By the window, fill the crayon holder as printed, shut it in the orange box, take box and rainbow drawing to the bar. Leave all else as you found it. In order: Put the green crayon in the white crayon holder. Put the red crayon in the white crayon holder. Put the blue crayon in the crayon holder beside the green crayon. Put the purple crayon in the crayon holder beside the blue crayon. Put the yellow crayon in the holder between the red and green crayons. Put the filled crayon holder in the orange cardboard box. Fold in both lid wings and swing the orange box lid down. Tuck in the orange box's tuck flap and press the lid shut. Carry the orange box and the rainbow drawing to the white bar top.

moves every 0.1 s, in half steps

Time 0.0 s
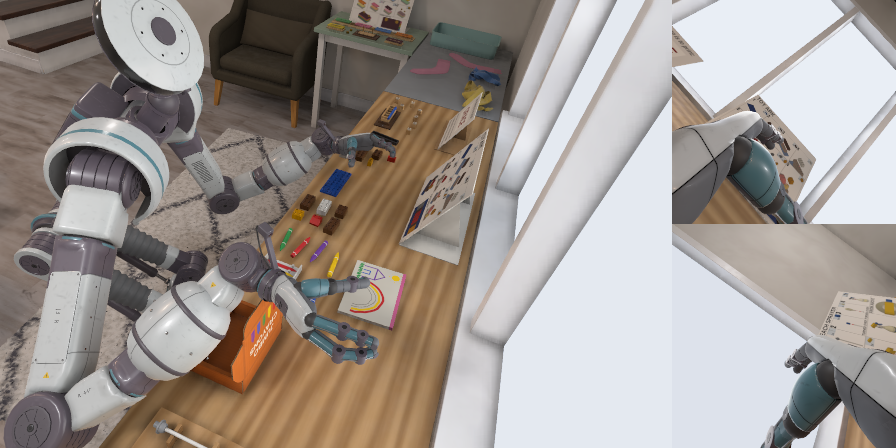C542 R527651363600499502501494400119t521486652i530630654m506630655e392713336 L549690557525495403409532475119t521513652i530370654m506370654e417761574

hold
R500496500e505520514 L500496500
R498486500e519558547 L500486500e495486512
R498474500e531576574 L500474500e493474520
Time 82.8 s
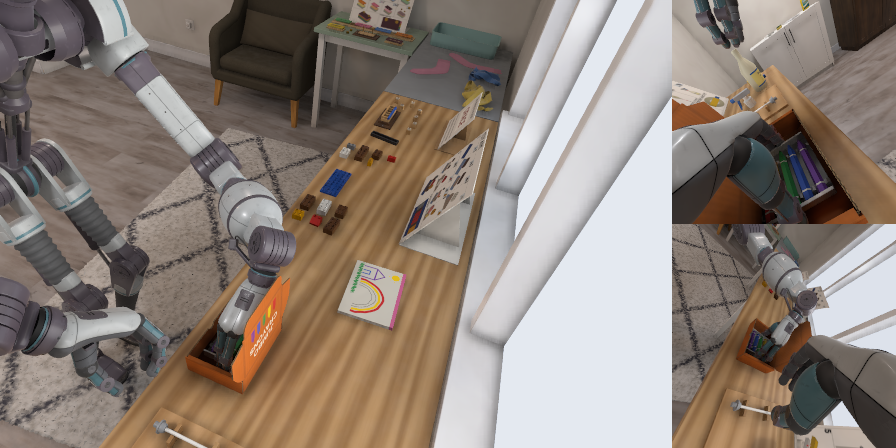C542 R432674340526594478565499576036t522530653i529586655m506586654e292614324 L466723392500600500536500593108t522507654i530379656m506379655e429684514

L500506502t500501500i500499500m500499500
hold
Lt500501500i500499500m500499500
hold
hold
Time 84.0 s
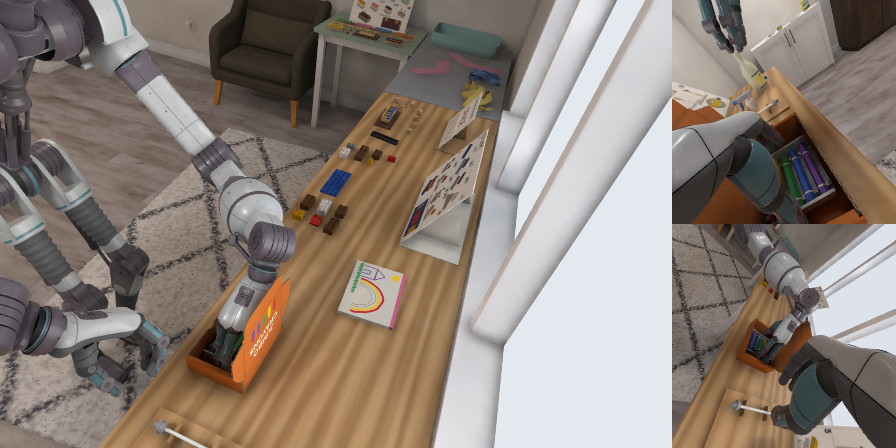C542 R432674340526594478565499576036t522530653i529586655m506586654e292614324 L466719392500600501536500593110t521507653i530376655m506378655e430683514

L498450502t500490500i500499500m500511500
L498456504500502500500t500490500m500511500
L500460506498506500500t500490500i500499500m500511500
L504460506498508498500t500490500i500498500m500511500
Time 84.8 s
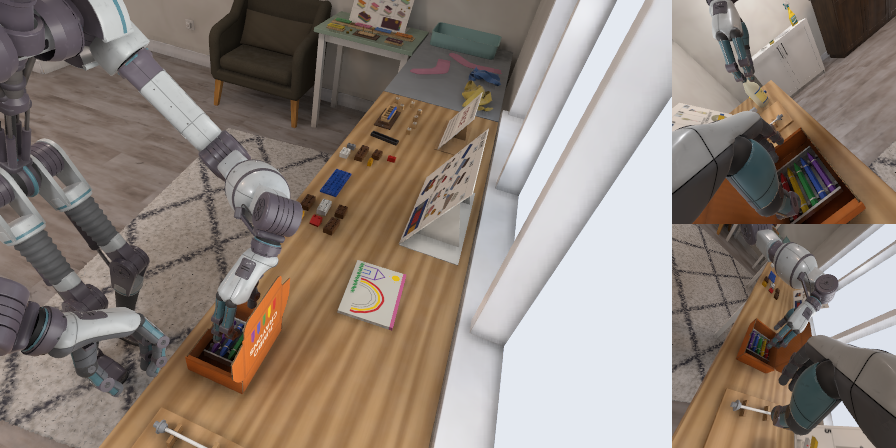C542 R432674340526594478565499576036t522530653i529586655m506586654e292614324 L468701396503600497547501588074t521484654i530373654m506406655e436678516

L517468523496522496500t500492499m500506499
R504500502500496500500 L519468521496524496500t500492499m500505499
R515502509500484502500e526512498 L519470521496524496500t500492500
R531506518500468502500 L519472523496522496500t500502500i500501500m500500501
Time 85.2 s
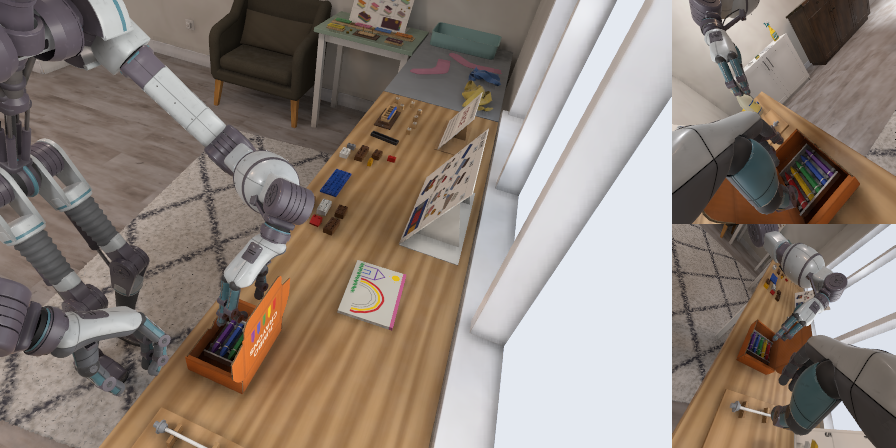C542 R433674341527594479562500579036t522530653i529586655m506586654e294615324 L471694400506600493561502579061t521474653i530372654m506413654e440673517

R543508525500458502500 L521472523496522496500t500501500i500505501m500502500
R546508527498454504500 L521472523494524496500t500503500i500501500m500501500
R546506527498454504500 L519470521494524496500t500499500i500503500e529466516
R546506527498454504500 L519470523496524494500i500505500e537456522
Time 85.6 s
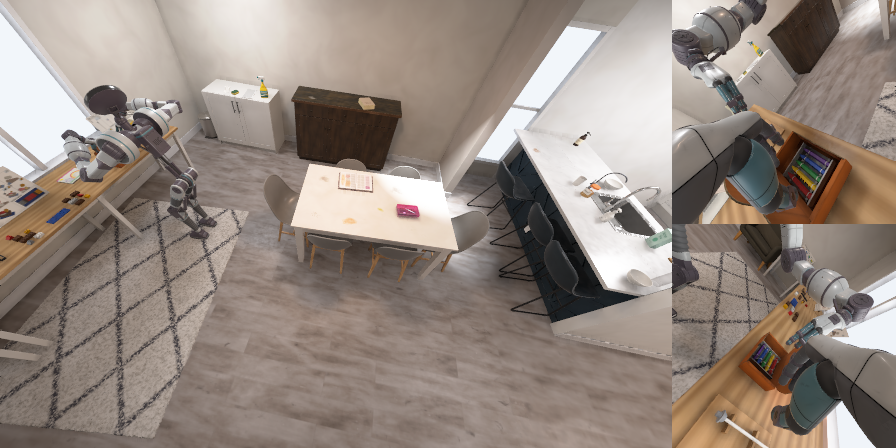C553 R000859778468594507481501402036t522530653i529586655m506586654e114809826 L000873714490599510443502418061t521476653i530375655m506414654e020852607

R460506464503454497500 L487470472502524507500t500498500i500509500e473460476
R460506463501454496500 L486472476503524505500i500510500e480472489
R460506464501454496500 L483472477503524505500i500510500e485476496
R460508464503454497500 L482476481503524505500t500498500i500510500e485476500
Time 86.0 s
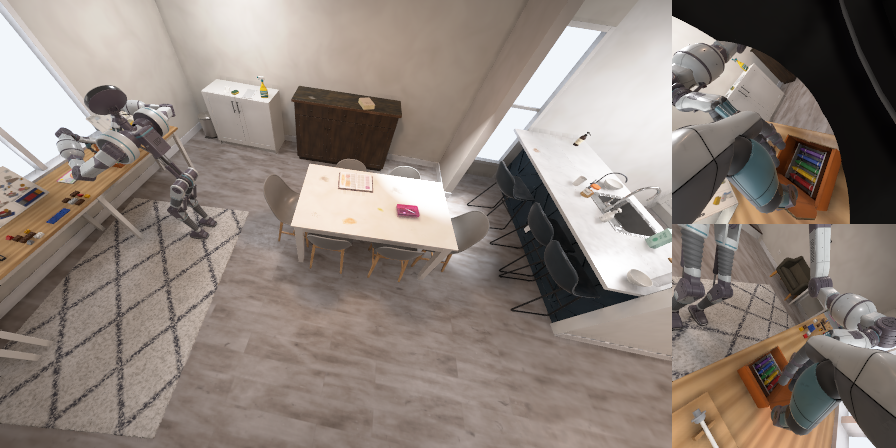C553 R000860769469595495519502402036t522530653i529586655m506586654e096816819 L000866709487598514428501431053t521474653i530387655m506414654e015846604

R460506464505456497500 L478478488505524505500i500511500e484472504
R460508464503456497500 L477486492505526505500t500498500i500511500e479462503
R458506464503454497500 L478490498504524507500t500498500i500511500e477456502
R458506464503454497500 L477494502502522507500t500498500i500511500e479458509
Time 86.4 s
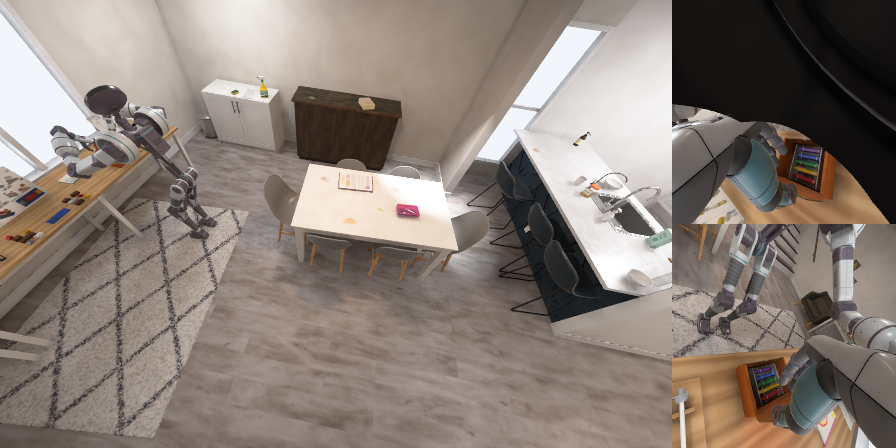C553 R000862761473595487551502414036t522530653i529586655m506586654e077818809 L000862707486597520417499445045t521472653i530401655m506414654e011838604

R463506467503460497500 L478500506503520505500t500497500i500511500e480460513
R472506474503468497500 L479502509503518505500t500501500i500503500e478462511
R483502485504482499500 L486498507t500496499i500501499m500502499e486472505
L497500503500504500500t500501500i500502500m500500501e495490503
